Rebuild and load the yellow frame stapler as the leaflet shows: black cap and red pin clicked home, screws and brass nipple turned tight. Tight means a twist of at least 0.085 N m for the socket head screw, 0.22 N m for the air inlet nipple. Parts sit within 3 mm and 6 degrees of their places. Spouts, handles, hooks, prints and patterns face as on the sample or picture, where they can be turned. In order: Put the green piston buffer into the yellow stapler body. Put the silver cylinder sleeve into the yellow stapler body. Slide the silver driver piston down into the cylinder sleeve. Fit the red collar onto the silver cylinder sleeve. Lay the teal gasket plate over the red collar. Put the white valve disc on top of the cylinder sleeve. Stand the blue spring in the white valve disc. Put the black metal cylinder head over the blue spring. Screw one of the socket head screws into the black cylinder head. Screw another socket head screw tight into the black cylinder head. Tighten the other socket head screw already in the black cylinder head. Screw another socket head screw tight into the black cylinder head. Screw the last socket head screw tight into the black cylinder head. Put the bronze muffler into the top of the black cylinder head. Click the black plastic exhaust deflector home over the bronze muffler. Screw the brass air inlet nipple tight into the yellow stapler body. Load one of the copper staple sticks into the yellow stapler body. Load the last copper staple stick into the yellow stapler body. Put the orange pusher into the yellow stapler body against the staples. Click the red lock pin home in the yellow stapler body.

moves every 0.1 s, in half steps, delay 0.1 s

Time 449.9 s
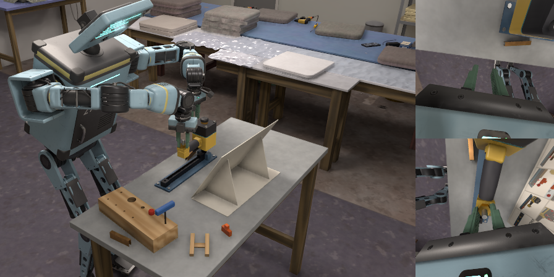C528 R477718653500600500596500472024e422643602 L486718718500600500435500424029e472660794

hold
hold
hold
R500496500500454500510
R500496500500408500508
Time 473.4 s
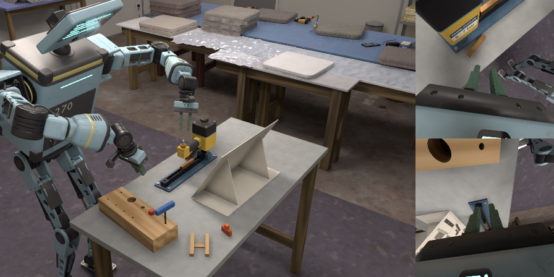C528 R436724612523592532418500557020e364644558 L476728705493589455400491498022e439662794

R416492422482500514500 L529526486481534495500
R416492422484500513500 L529528486481534497500
R415492420484500513500e432474476 L527530487481534497500
R415492420482498514500e430488477 L525532487481532497500
R416492422482498514500e425502477 L522530491483526496500
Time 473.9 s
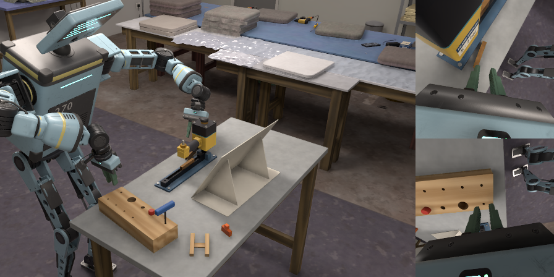C528 R413722590512598516418500557020e346637550 L484736701479580444405496530022e444669787

R417492424484500513500e421520476 L513526495490516498500
R425492429486500512500e425520481 L506516498496508500500e508506488
R437494442488500512500 L499508498
R456490456488500507500
R469500472
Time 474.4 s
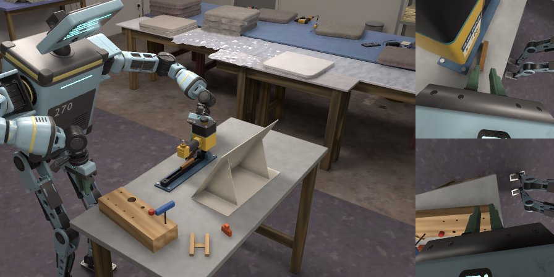C528 R394719572502600503418500557020e325640544 L486740700474576441409500541022e447673782

R485500485497500503500
hold
hold
R500500500
hold
hold
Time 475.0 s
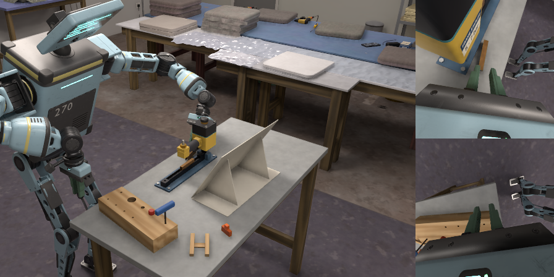C528 R391719569500600501418500557020e322640544 L486741700474576441409500540022e447673782

L507512491
L509526481
L503530477
L497526482
L494516492
